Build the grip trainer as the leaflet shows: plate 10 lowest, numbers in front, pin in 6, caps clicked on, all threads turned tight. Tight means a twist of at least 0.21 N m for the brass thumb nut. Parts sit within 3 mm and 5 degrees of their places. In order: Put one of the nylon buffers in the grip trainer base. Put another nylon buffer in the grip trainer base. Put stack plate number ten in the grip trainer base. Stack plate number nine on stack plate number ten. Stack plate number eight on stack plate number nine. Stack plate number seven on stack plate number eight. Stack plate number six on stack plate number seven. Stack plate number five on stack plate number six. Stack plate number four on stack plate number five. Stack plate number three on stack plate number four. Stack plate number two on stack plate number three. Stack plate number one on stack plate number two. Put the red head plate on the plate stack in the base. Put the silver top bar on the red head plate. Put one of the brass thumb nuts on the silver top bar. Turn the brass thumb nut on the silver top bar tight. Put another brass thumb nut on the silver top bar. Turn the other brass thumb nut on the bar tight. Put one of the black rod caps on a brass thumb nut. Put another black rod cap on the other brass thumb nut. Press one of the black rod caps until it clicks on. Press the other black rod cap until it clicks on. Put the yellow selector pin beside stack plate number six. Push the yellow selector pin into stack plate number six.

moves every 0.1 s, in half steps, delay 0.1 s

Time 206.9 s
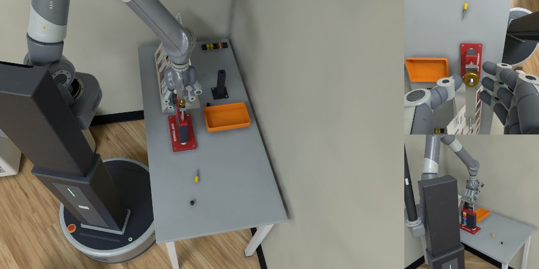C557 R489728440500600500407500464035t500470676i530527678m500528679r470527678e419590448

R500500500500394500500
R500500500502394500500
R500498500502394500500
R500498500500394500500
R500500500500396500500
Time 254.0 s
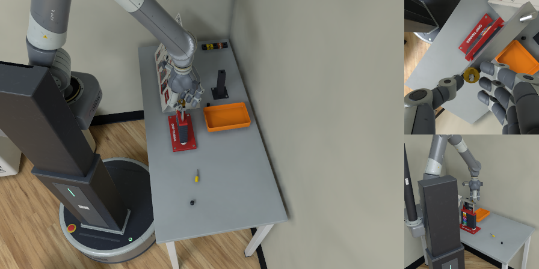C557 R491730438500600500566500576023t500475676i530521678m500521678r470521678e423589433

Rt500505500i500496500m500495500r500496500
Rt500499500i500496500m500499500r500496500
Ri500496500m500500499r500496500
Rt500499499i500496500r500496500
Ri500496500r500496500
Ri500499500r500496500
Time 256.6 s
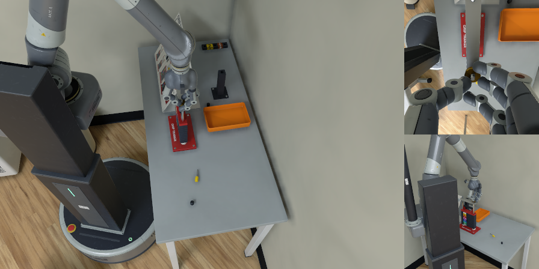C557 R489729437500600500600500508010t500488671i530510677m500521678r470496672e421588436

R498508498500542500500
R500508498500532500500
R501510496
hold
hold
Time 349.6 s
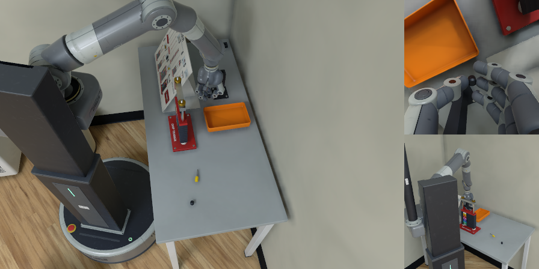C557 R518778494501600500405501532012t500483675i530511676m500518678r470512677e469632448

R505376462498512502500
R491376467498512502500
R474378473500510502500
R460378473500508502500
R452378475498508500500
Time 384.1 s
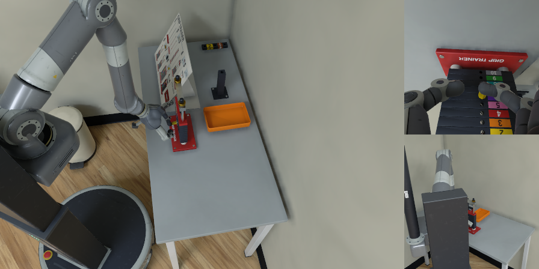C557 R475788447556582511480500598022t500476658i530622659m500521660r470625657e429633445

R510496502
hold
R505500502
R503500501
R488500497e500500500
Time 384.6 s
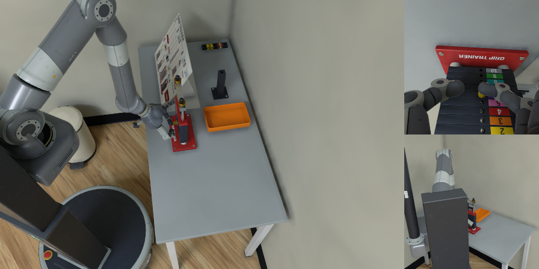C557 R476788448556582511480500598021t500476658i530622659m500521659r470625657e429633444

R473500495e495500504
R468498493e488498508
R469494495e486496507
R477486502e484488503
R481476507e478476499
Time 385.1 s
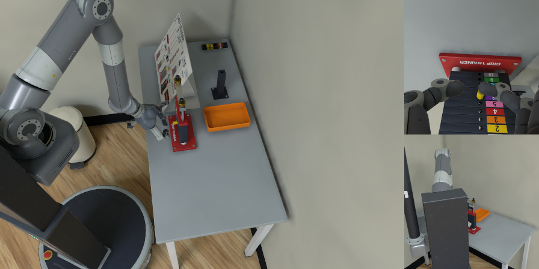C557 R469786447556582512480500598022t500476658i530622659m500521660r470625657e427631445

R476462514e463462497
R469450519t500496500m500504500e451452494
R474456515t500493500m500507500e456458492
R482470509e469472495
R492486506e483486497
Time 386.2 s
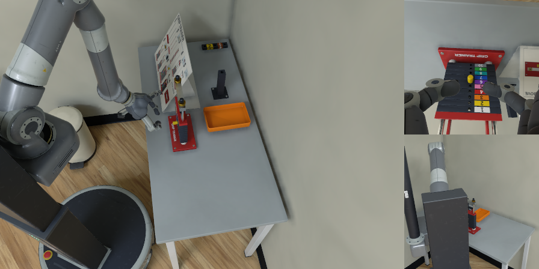C557 R461774451556582511481500598038t500468658i530622659m500530660r470625657e413618443

R483448519499512498500t500477517m500520515
R478438524500514500500t500475513m500521509e429450480
R477432526500514500500e426448473
R477434526500512500500e425454471
R478436528500512500500e436460468
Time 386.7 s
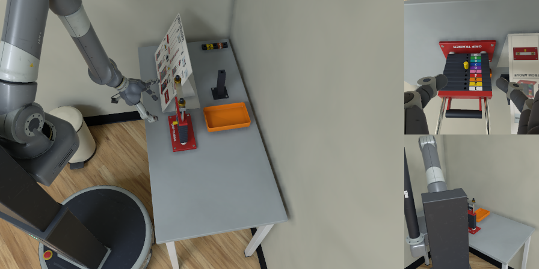C557 R456757457557582505492499600097t500439677i530622659m500558678r470625657e394604437

R479438525500512500500t500500499e456464463
R482444522498512501500e475468461
R485456516497510499500
R490470511499508498500
R494486507500504500500
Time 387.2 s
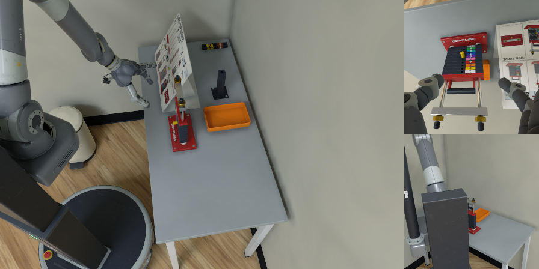C557 R451743463558582499502500600099t500438676i530622659m500560678r470625657e387597428

R499496503
hold
hold
hold
hold
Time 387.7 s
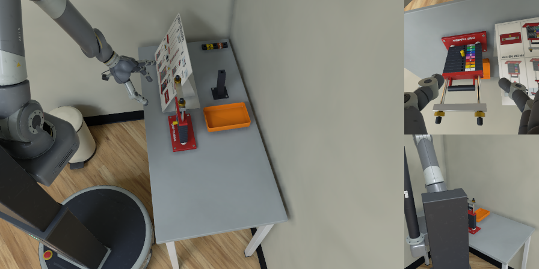C557 R450742463557582498503500600099t500438676i530622659m500560678r470625657e387596428

hold
hold
hold
hold
hold
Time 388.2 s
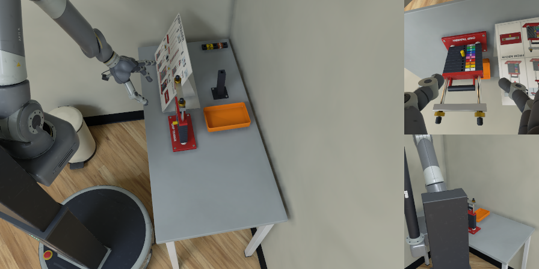C557 R450742463557582498503500600099t500438676i530622659m500560678r470625657e387596428

done
